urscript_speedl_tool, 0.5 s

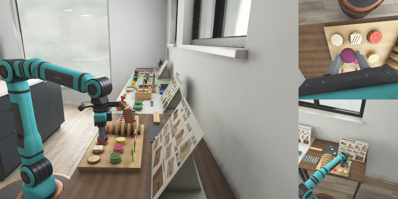R -203 403 808, 0 100 1, -13 -1 99, 46. Base. Camera 520, 0 27 96, 100 -1 0

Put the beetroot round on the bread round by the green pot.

speedl(in_tool([0.047, -0.042, 0.109, 0.00, 0.01, -0.13]), a=5)
rq_move(157)
set_base([0.000, 0.000, 0.000])
